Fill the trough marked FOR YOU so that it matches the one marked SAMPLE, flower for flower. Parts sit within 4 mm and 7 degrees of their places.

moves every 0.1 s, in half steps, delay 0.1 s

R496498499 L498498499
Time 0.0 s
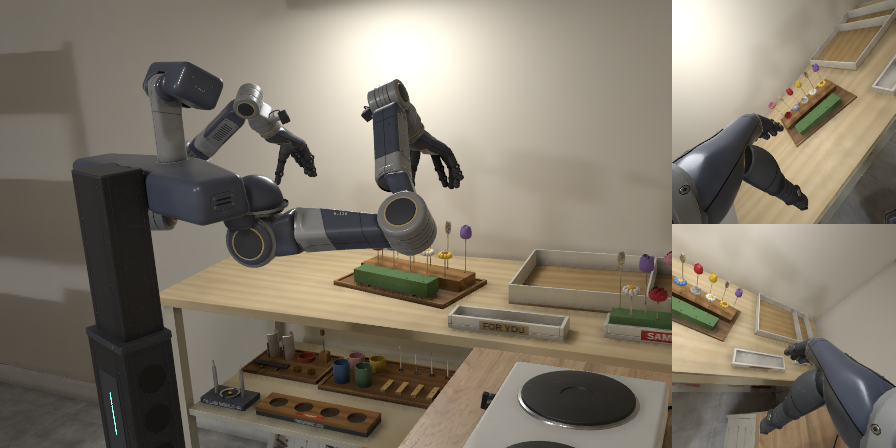C515 R544589651500600501580499560096t515488623i521606624m504606625r487607622l472604602e524588574 L467593728500600500425500434096t515512623i521394624m504394625r487393622l472396602e393581751

R496494499 L498494499
R498482499e501484503 L496484499e500486500
R498468499e501468503 L496468499e500470500
R496456499e501458503 L496456499e502460501
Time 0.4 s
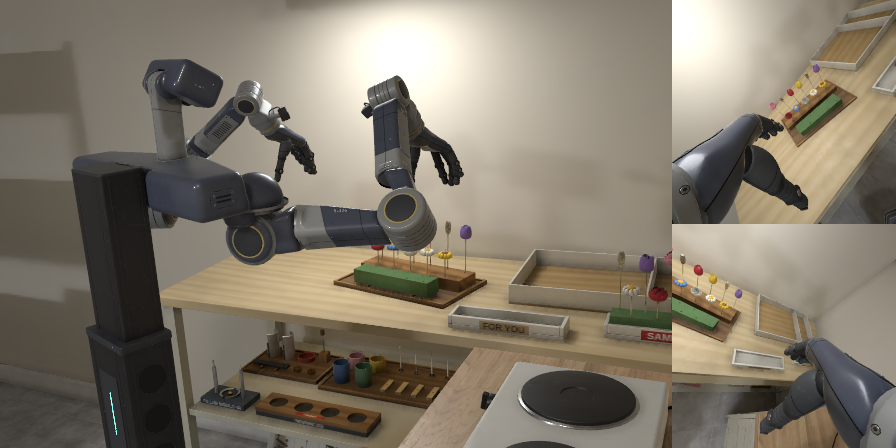C515 R544587651500600501580499560096t515488623i521606624m504606625r487607622l472604602e524587575 L467590728500600500425500434096t515512623i521394624m504394625r487393622l472396602e394580751

R496446499e501452504 L497448497e503454499
R496454499e501458504 L499454497e503458499
R498464499e501466503 L498462499e502466501
R498462499e501464503 L497462501e500464500
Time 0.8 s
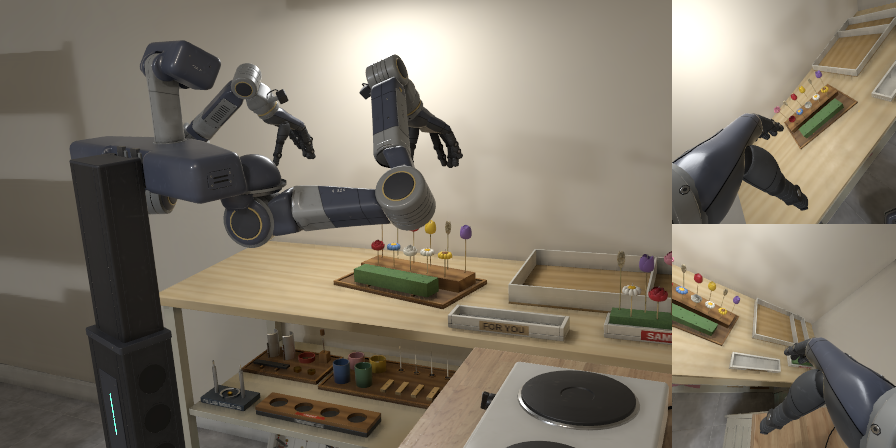C515 R544577651500600501580499560096t515488623i521606624m504606625r487607622l472604602e524577575 L467579727500600500425500434096t515512623i521394624m504394625r487393622l472396602e394570751

R498462499e501462503 L498462499e500464500
R496464499e500466500 L496466499e500466500
R496466499e500468500 L496468499e499468502
R496464499e502466501 L496466499e499466502
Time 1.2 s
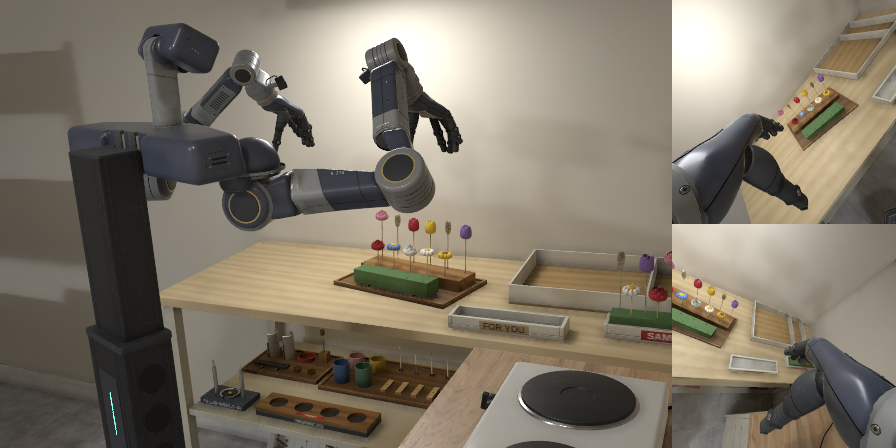C515 R544568651500600501580499560096t515488623i521606624m504606625r487607622l472604602e524569575 L467572728500600500425500434096t515512623i521394624m504394625r487393622l472396602e394562751

R498470499e501468498 L498470499e499468502
R498486499 L498484499e497480501
Le502498501
hold
